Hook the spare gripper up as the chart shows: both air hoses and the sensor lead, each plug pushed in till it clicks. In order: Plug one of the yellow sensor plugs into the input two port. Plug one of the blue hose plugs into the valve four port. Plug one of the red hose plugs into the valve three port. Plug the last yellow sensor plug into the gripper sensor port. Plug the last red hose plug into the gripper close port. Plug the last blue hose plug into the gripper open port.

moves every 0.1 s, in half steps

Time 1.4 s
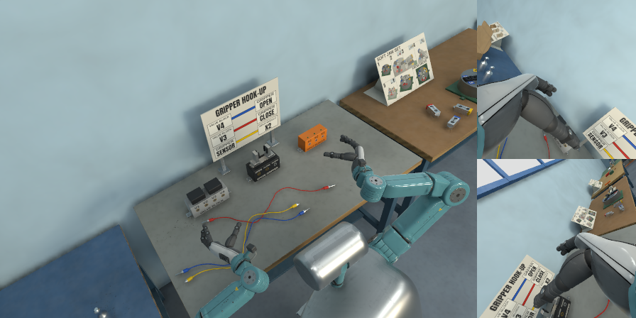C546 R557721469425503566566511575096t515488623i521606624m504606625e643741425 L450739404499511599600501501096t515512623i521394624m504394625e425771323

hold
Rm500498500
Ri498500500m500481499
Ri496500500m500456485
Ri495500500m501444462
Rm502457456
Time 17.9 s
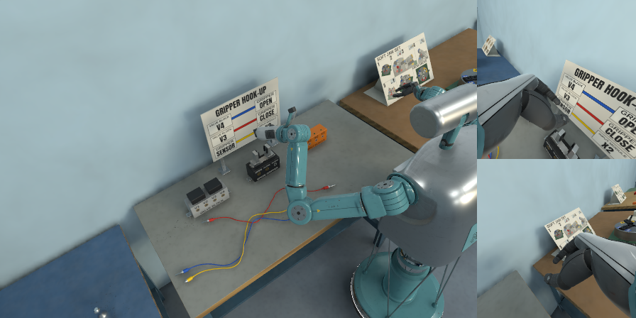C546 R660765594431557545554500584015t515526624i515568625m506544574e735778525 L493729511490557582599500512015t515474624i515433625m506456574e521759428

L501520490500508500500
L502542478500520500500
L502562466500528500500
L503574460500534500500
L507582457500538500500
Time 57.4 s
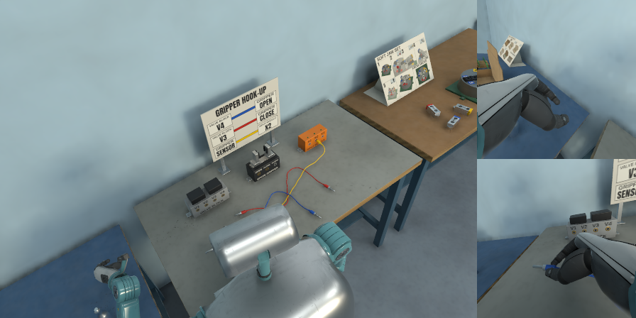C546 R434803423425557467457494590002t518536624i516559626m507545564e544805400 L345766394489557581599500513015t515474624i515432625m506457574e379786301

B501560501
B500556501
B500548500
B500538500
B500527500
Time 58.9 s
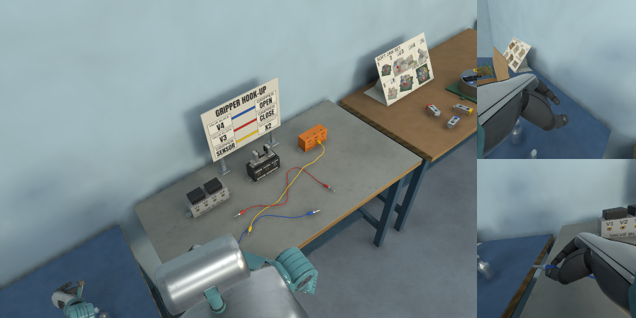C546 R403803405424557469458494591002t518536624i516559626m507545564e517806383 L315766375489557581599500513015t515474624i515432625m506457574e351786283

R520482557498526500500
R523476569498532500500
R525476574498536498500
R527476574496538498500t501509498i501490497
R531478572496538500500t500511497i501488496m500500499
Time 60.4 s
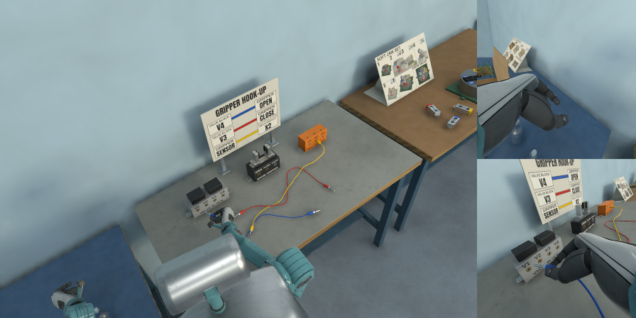C546 R433795455430557543553501585002t519535625i516559626m507545563e508806383 L315766375489557581599500513015t515474624i515432625m506457574e351786283

R551512540500536498500t499509497i501491497e499496510
R551512540500536500500t500508497i501492497e490500501
R551514540500536500500e486500501
R545520545500536498500e493494521
R536528550500534498500m500500501e494490528
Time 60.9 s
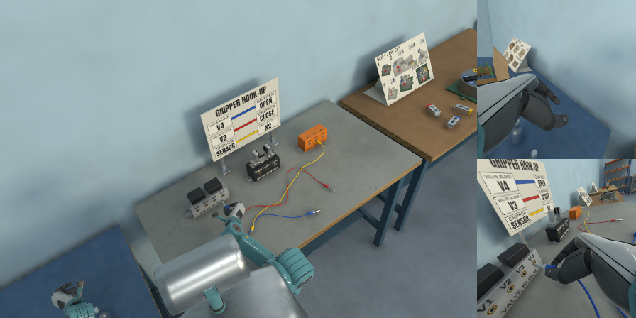C546 R447799467448558563578500563002t519535625i516559625m507545563e507805386 L315766375489557581599500513015t515474624i515432625m506457574e351786283

R518536549502524500500e488492523
R499540544500512500500i501491498
R487540537500504500500t500510497i502489497
R484534529t500512497i502488496m500500499
R487522519t500513496i502486495
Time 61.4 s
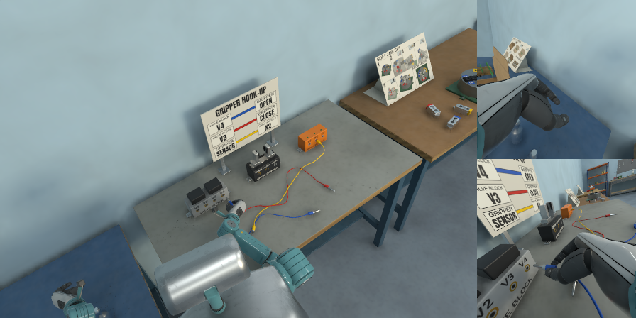C546 R447809479456557569585500553001t519535625i516559626m507545563e503804390 L315766375489557581599500513015t515474624i515432625m506457574e351786283

R491508513500500500500t500512497i502488496
R496502506t499508498i501492498
hold
Ri501492497m500500501
R500500500
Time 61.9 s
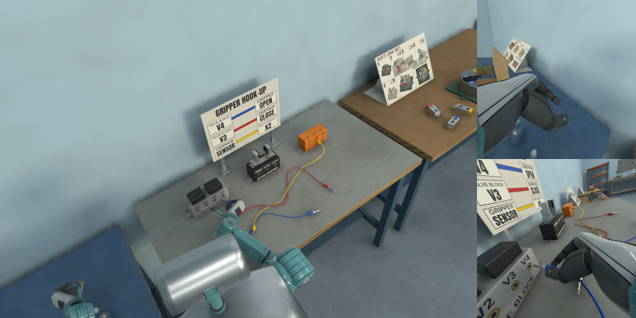C546 R446810480456557569585500553002t518535625i516559626m507545563e501803391 L315766375489557581599500513015t515474624i515432625m506457574e351786283

hold
hold
hold
hold
hold
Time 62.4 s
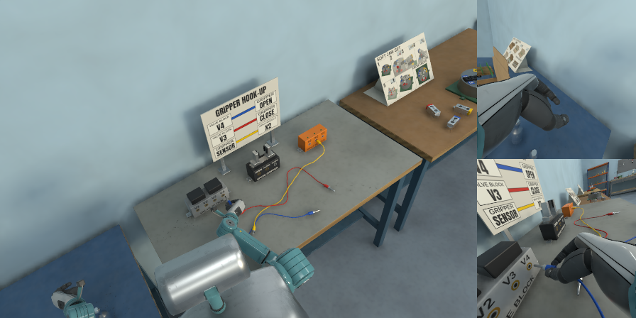C546 R446810480456557569585500553002t518535625i516559625m507545564e501803391 L315766375489557581599500513015t515474624i515432625m506457574e351786283

hold
hold
hold
hold
hold
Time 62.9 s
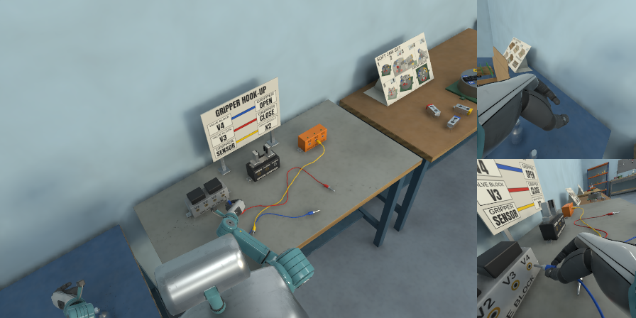C546 R446810480456557569585500553002t518535625i516559625m507545564e501803391 L315766375489557581599500513015t515474624i515432625m506457574e351786283

R494500506500494500500
R491500513498490500500
R493500515
R493500513
R491500511
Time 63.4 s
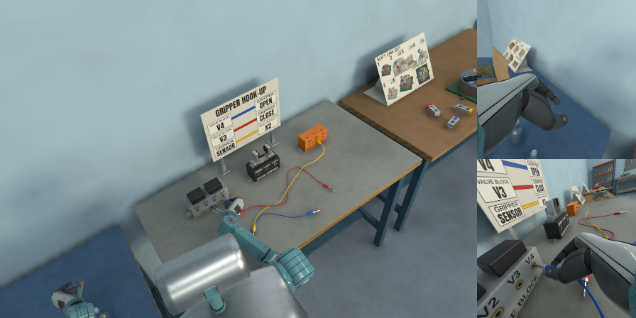C546 R444810483453558567582500557002t518535625i516559625m507545564e501802393 L315766375489557581599500513015t515474624i515432625m506457574e351786283

R493500511
R497500508
hold
hold
hold
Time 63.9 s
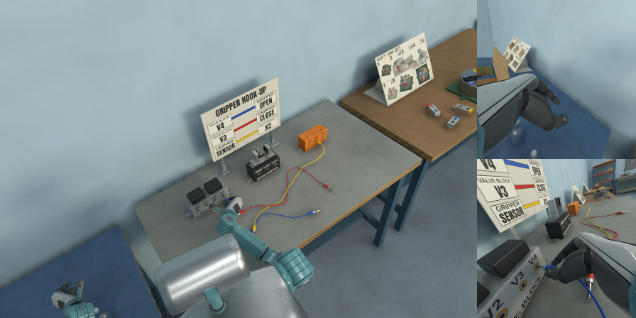C546 R443810485453558567582500557002t518535625i516559625m507545564e500802394 L315766375489557581599500513015t515474624i515432625m506457574e351786283

hold
hold
hold
hold
hold
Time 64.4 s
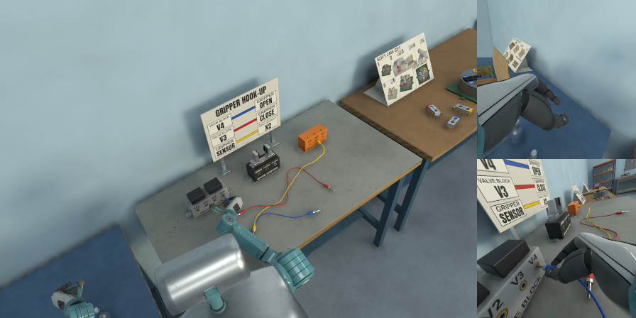C546 R443810485453558567582500557002t518535625i516559625m507545564e500802394 L315766375489557581599500513015t515474624i515432625m506457574e351786283

hold
hold
hold
hold
hold
hold
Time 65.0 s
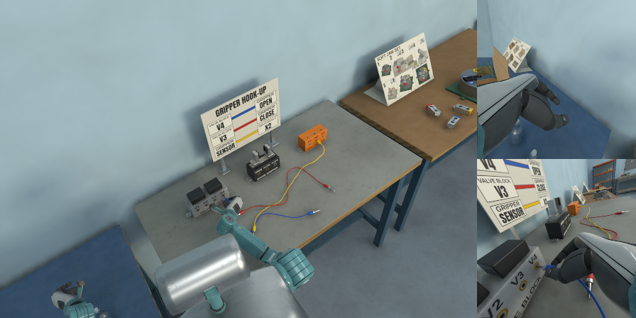C546 R443810485453558567582500557002t518535625i516559625m507545564e500802394 L315766375489557581599500513015t515474624i515432625m506457574e351786283

Rt501508497
hold
hold
R498500500t501511497i502490497
R496500502t501512497i502489497
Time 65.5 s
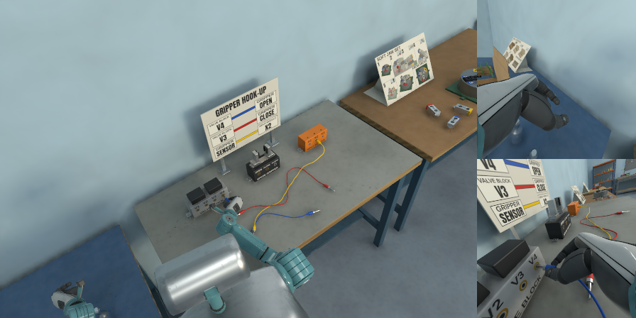C546 R443810485453558567582500557002t519535625i516559625m507545564e500802394 L315766375489557581599500513015t515474624i515432625m506457574e351786283

R494498504m500500499
R494498506t500511496
R494500506t501514495i502486495
R493500509t501516494i502484494
R493500509t502518494i503482493e503492516
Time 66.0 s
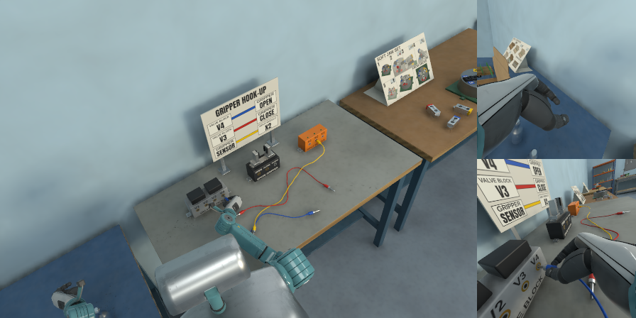C546 R442810486453558567582500557001t518536624i516559626m507545563e498801395 L315766375489557581599500513015t515474624i515432625m506457574e351786283

R493500509t502520492i504480491e505490520
Rt502522491i504478490
Rt502523491i504477490
R496498502
Rt498518492
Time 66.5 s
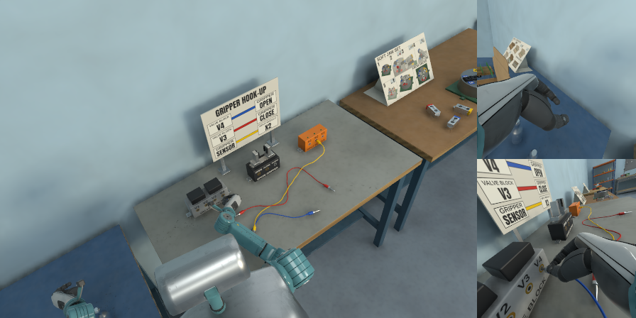C546 R441809487453557567582500557000t520543623i517553624m507545563e499800397 L315766375489557581599500513015t515474624i515432625m506457574e351786283

hold
Rt499516493
R500508496t498510496i502488495m499500502
R502504496t497496500i500501499m499499507
Rt496486501i498511501m500499506
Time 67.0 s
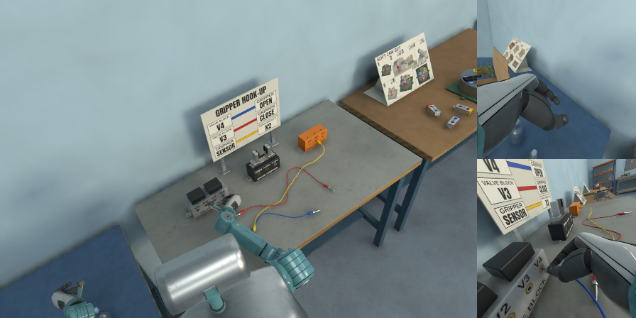C546 R441809487453557567582500557000t519543623i517553624m506545565e499800397 L315766375489557581599500513015t515474624i515432625m506457574e351786283

R502504496t497485502i498512502m500499508
R502502498t497487502i498511502
Rt499494501m500499504
Rm500500502
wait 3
Rt500501500i500499500
hold
hold
Rt500501500
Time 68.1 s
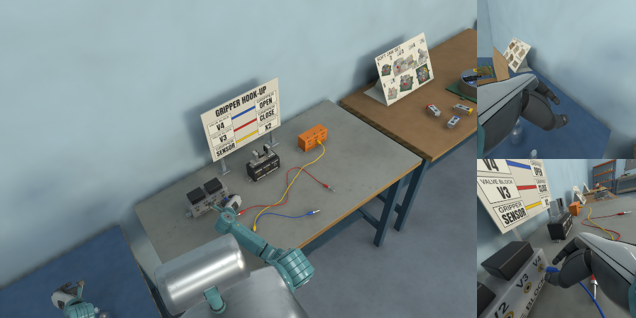C546 R441809486453558567582500557012t515528625i515565626m506543574e500800397 L315766375489557581599500513015t515474624i515432625m506457574e351786283

hold
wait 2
R498508500502504500500
R498514500504510502500e494498502
R498510500
hold
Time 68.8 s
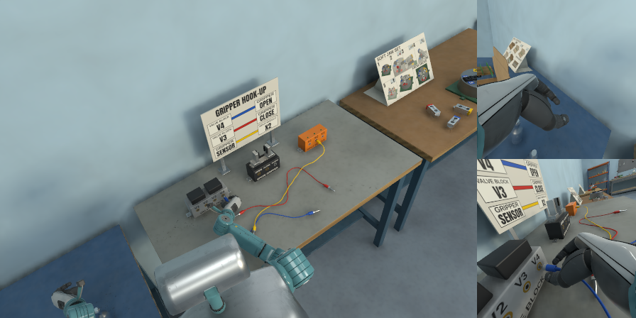C546 R441811487456556570585500553011t515529625i515565626m506543574e499800398 L315766375489557581599500513015t515474624i515432625m506457574e351786283

R500500500
hold
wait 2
R498502500502500502500t500502500i500497500
Rt500505500i501494500
Ri501494500
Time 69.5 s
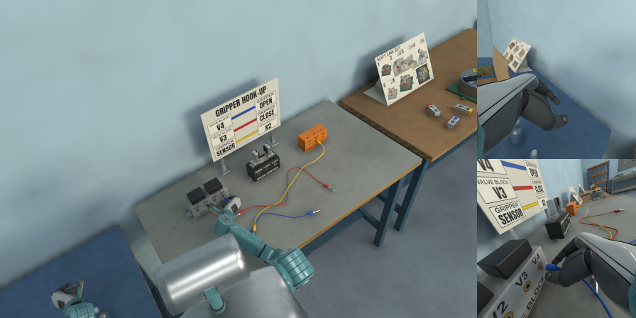C546 R441811487455555570584500554006t515532625i516562626m506543574e499800397 L315766375489557581599500513015t515474624i515432625m506457574e351786283

Rt500505500i501494500
Rt500505500i500497500
Rt500501500
Rt501513496i502485495m500500499
Rt503525489i505473487m500500497
Rt504534482i507465480
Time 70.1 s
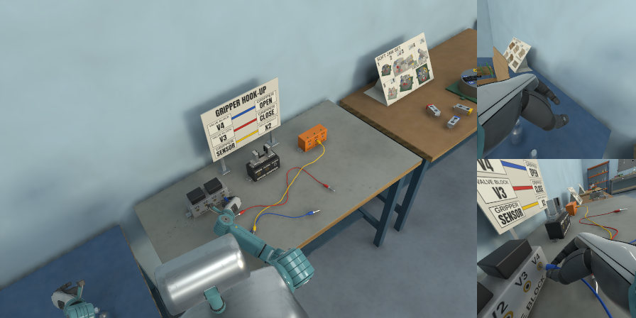C546 R441811487455555570585500553001t516535624i516558626m507544573e499800397 L315766375489557581599500513015t515474624i515432625m506457574e351786283

Rt504533483i507466481m500500497
Rt504534483i507466481m500500497
Rm500500497
R498500500m500500497
R498500502
R496500504m500500497
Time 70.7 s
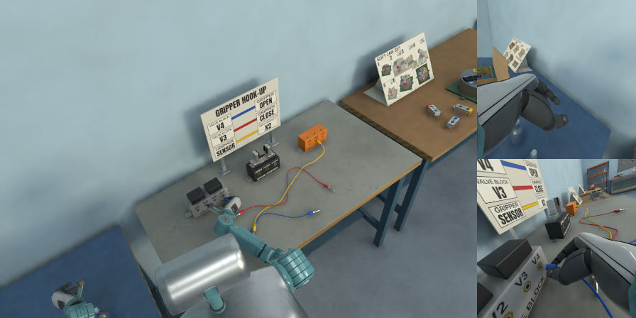C546 R441811487455555570585500553000t516536624i516557625m507544567e498800397 L315766375489557581599500513015t515474624i515432625m506457574e351786283

R492500507
R491498509
R491498509m500500497
hold
hold
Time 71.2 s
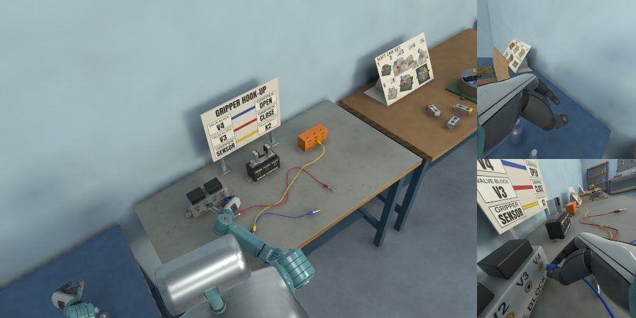C546 R441811487456556571585500553000t515536624i516558625m507544563e498800398 L315766375489557581599500513015t515474624i515432625m506457574e351786283

Rm500501499
R491500509
R489500511
hold
R487500513
R485500515
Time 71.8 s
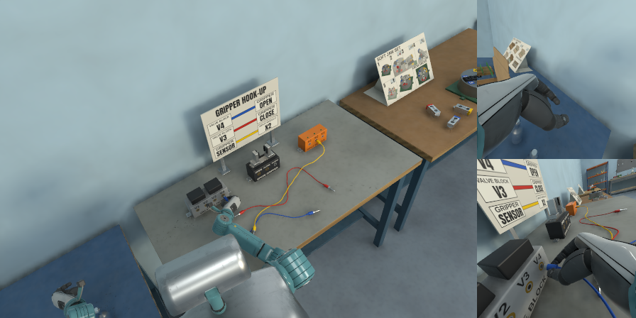C546 R440811488456556571585500553000t514536624i516558625m507545563e497799398 L315766375489557581599500513015t515474624i515432625m506457574e351786283

R485498517
R483500519
R483500519e493488517
R487498513e497488518
R489500511e499492512
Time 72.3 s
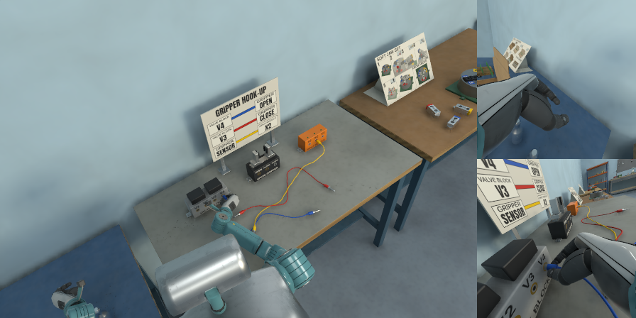C546 R439811490456556571585500553000t514537624i516558626m507545563e496798400 L315765375489557581599500513015t515474624i515432625m506457574e351786283

hold
R492500507
R496500502
R500500500
R502500498
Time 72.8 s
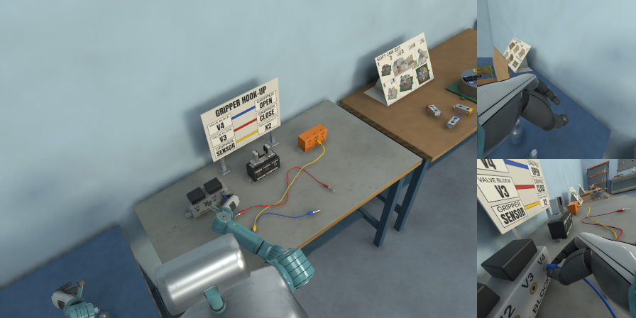C546 R439811490456555571585500553000t515536624i516558626m507545563e497798400 L315766375489557581599500513015t515474624i515432625m506457574e351786283

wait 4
Rt503529487i506470485
Rt501513496i502487495
R500500500t500499500i500501500
Rt500499500i500501500
Rt500498500i500501500
Rt500498500i500501500
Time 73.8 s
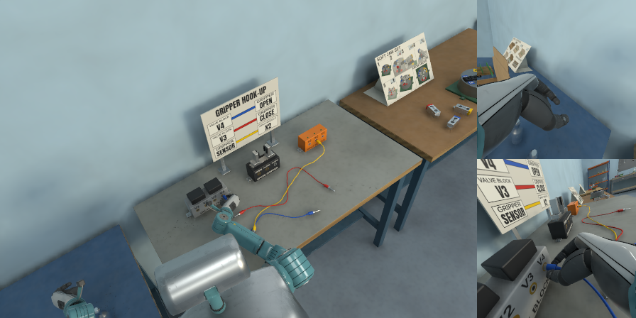C546 R439811489455555570584500554004t515533624i516560626m507545563e497798400 L315766375489557581599500513015t515474624i515432625m506457574e351786283

Rt500496500i499504500m500500501
Rt500492500i499509499m500500502
Ri500507499m500499507
Rm500499504
Ri500501500m499499507
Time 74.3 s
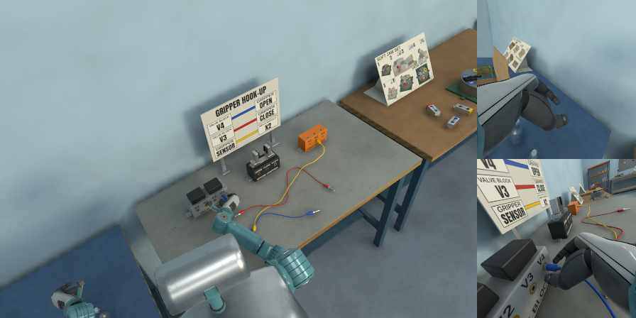C546 R439811489455555570584500554015t515526624i515568625m507544568e497798400 L315766375489557581599500513015t515474624i515432625m506457574e351786283

Rt501500500m499500505
Rm500500505
hold
Rm500500502
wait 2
R504488494
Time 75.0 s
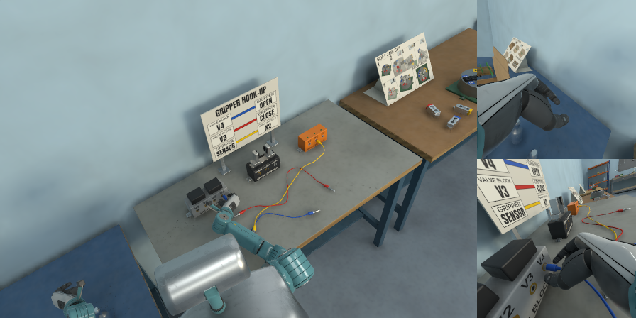C546 R439811489455555570584500554015t515526624i515568625m506543574e497798400 L315766375489557581599500513015t515474624i515432625m506457574e351786283

R509474485
R520458471500498500500
R531448460500494498500
R536456465498484496500e560502498
R535470481493472492500
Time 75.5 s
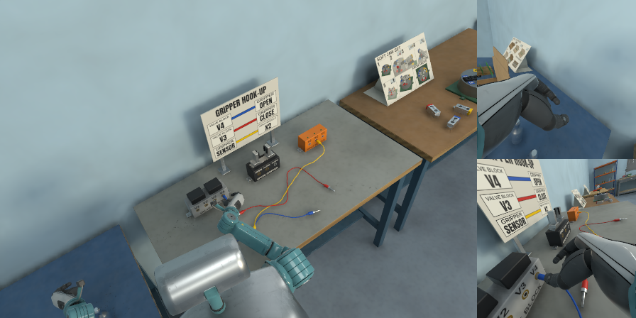C546 R445801482452556567581500558015t515526624i515568625m506543574e506800399 L315766375489557581599500513015t515474624i515432625m506457574e351786283

R532482494493464490500
R528488498493464490500
R526492500493464490500
R526492502493464490500
R526496504493464490500
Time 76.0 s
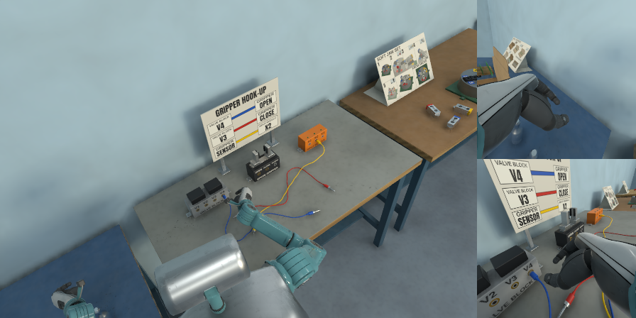C546 R453798481439565545558497582015t515526624i515568625m506543574e526794402 L315766375489557581599500513015t515474624i515432625m506457574e351786283

R524498504493464492500
R525502506494462494500e571452517
R525502506494462496500e569446515
R527506506496462496500e563446512
R525506506496464498500e557446510
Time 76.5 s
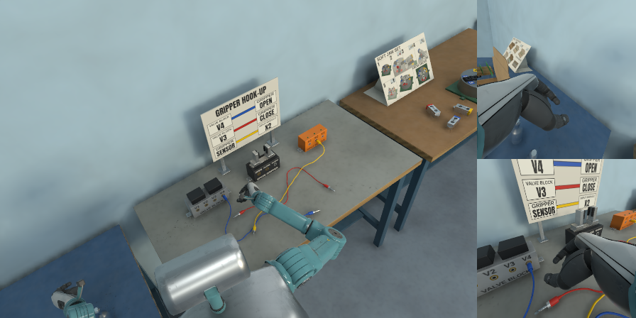C546 R459799481431571517523499597015t515526624i515568625m506543574e543782406 L315766375489557581599500513015t515474624i515432625m506457574e351786283

R525508508496464502500
R525512508496462504500
R525514506496462506500
R523514508497464508500
R525516510499464508500
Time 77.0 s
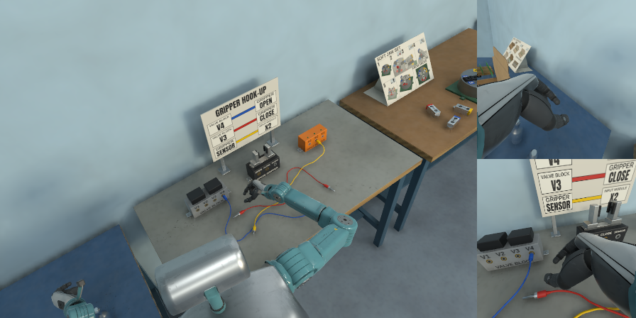C546 R465803482427567490488503599015t515526624i515568625m506543574e553767409 L315766375489557581599500513015t515474624i515432625m506457574e351786283

R525518512499466508500
R523518510499466510500
R519518509499462512500
R517518507499464512500
R515516507499468510500
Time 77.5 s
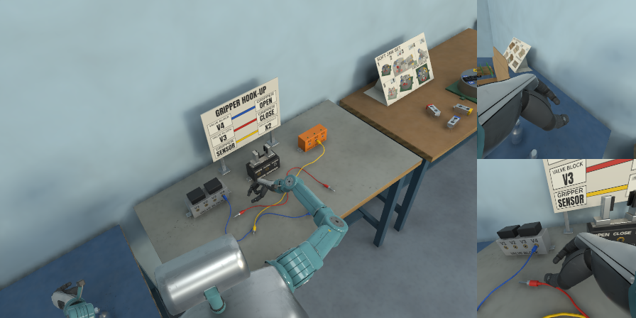C546 R471807484428560465457501590015t515526624i515568625m506543574e546772412 L315766375489557581599500513015t515474624i515432625m506457574e351786283

R512514505498474506500
R508510501500482504500
R506506500500490502500
hold
R500500500
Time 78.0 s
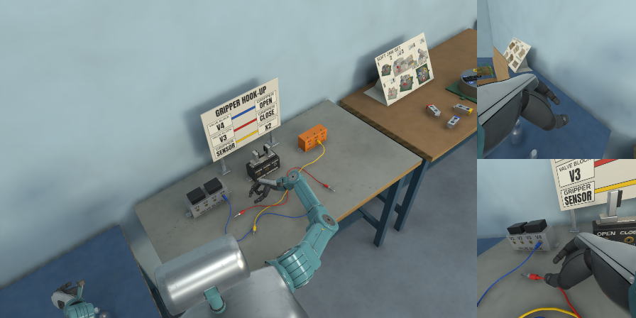C546 R473809484431557456447500585015t515526624i515568625m506543574e538774417 L315766375489557581599500513015t515474624i515432625m506457574e351786283

hold
hold
R485508491
R464516478
R450524470500498500500
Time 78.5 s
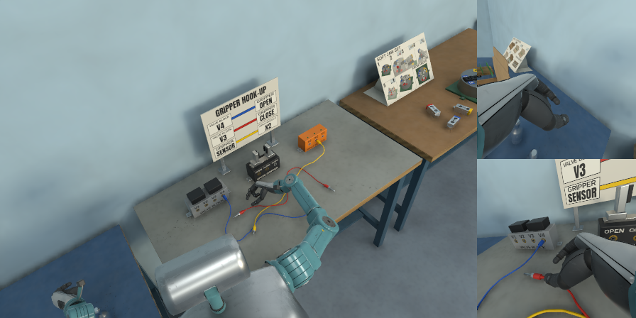C546 R468811481431558456447500585015t515526624i515568625m506543574e538775415 L315766375489557581599500513015t515474624i515432625m506457574e351786283

R445526466
R452530469
R464532476
R481532487
R492526497
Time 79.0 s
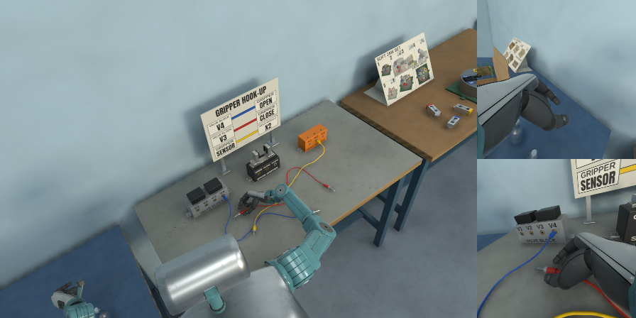C546 R458819475431558456446500584015t515526624i515568625m506543574e536781412 L315766375489557581599500513015t515474624i515432625m506457574e351786283

R498516498
hold
Rt499502500i500498500
Rt500506499i501494499m500500498
Rt500511498i501489498m500500497
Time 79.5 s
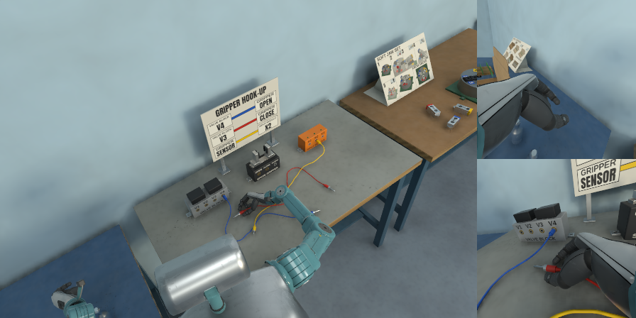C546 R458820475431557456446500584011t516529624i516565625m506543573e535782412 L315766375489557581599500513015t515474624i515432625m506457574e351786283

R500502500502500500500t501515496i502486496m500500497
R500502500504500504500t500513497i501488497m500500497
R500502500506500504500t500508498i501493498m500500497
R502504500506500504500t499503500i500497500m500500497
Rt499503499i500496499m500500497
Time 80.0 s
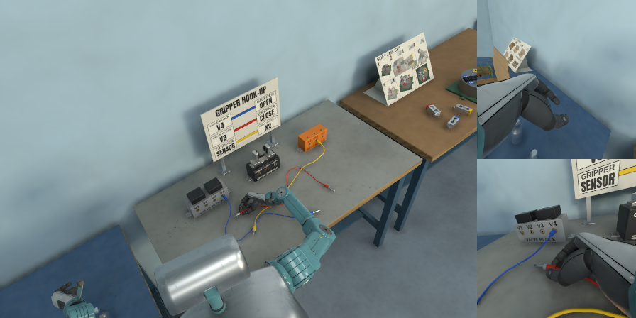C546 R459821475429557458446495584001t518536623i516560624m506543568e535783411 L315766375489557581599500513015t515474624i515432625m506457574e351786283

R500504500502500502500t499505498i501494498m500500497
Rt498506498i501492497m500500497
Rt498508498i501491497m500500497
Rt498509497i501491497
Rt499511497i502489497m500501498
